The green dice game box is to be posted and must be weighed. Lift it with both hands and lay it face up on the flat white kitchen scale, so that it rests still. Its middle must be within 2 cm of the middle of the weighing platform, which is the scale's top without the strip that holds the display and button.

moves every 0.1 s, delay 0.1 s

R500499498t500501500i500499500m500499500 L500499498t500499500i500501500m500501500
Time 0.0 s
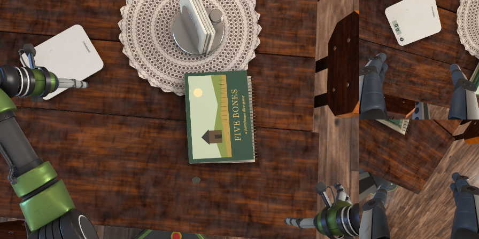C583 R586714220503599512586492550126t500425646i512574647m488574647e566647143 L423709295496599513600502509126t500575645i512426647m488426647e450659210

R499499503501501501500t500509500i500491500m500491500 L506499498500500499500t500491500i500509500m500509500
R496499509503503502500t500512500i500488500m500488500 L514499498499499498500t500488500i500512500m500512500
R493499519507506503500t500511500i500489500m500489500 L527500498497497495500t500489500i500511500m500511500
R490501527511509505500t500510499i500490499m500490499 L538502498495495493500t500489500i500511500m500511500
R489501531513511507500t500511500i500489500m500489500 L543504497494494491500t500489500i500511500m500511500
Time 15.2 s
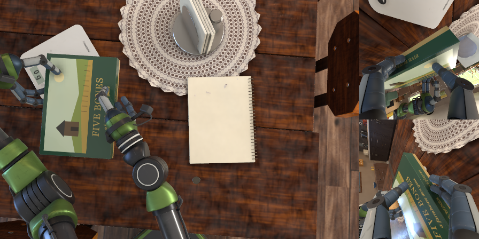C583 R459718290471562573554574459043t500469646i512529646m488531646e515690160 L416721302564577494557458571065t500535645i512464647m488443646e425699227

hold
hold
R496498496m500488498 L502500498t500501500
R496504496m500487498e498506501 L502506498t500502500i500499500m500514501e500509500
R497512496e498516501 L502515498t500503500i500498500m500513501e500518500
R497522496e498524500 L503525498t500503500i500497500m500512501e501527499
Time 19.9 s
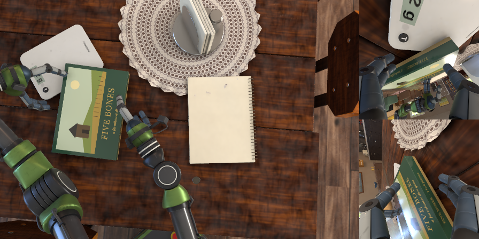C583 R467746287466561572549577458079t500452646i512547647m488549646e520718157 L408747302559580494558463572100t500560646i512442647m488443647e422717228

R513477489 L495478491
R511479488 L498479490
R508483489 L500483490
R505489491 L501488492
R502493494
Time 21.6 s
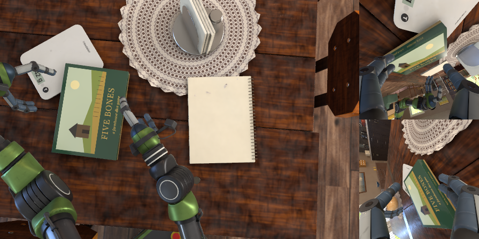C583 R472727283466561572548577458079t500452646i512547647m488548646e523716152 L407728299559580494558463572101t500560646i512442647m488442646e421708227

R500472498e499471501 L500471499e499470501
R500471498e499471501 L501471498e499470501
R500472498e499470501 L501472498e499470501
R500471498e499470502 L500471498e499469501
R500473499e499470501 L500473499e499470501
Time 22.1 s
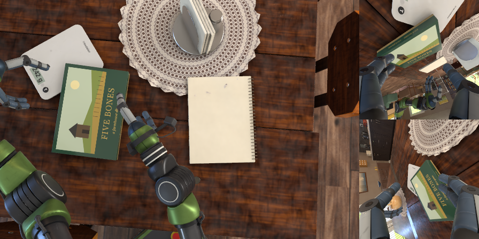C583 R472715283466561572548577458079t500452646i512547647m488548646e523705152 L407716299559580494558463572101t500560646i512442647m488442646e421697227

R500478499e499471501 L500478499e499471501
R500486499 L500486498
R500493498
hold
hold
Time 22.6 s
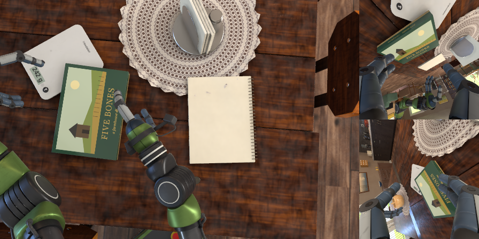C583 R472708283466561572548577458079t500452646i512547647m488548646e523696152 L407709299559580494558463573101t500560646i512442647m488442646e421688226

R508497495 L504498495501500501500t500502500i500497500m500497500
R518497491501501500500 L510498490502500503500t500511500i500489500m500489500
R535499485501504500500 L518501482504500508500t500512501i500488501m500489501
R548500480500506500500 L526503475507499512500t500511500i500488500m500489500
R556502477500507500500 L530508471509499516500t500507500i500493500m500493500
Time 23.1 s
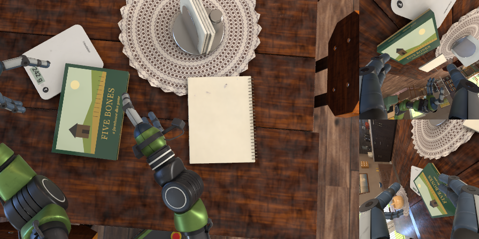C583 R479707280468560573548577457079t500452646i512547647m488548646e525699149 L410709296555584496560464572122t500570646i512431647m488431647e423692224

R557503477500508500500 L532511470510499518500
R554504478500508500500 L530513472511499520500
R551504479500508500500 L528515473511499520500
R547504480500508500500 L525515475511499520500
R545505481500508500500 L525516476511499520500
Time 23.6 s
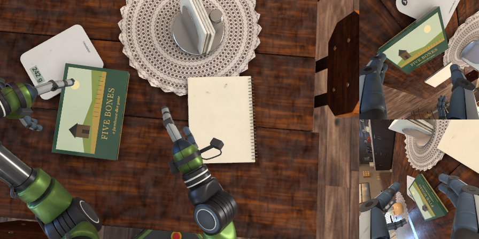C583 R501709271476560576542577452079t500452646i512547647m488548646e534709138 L422715285530595511567471568126t500575646i512426647m488426647e438710211

R543505483500508500500 L524516477511498520500
R542505483500508500500 L523518477511498520500
R541504484500508500500 L523518478511498521500
R540505483500508499500 L522519478511499521500
R540505484500507499500 L522520478511499521500
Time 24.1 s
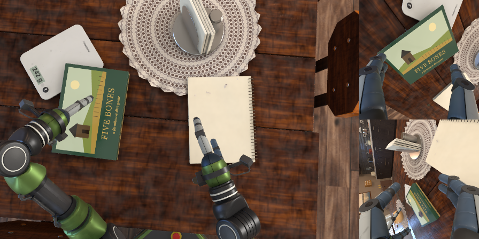C583 R519711264484560578537577448079t500452646i512547647m488548646e539715129 L431722276502596527573480565126t500575646i512426647m488426647e455721194

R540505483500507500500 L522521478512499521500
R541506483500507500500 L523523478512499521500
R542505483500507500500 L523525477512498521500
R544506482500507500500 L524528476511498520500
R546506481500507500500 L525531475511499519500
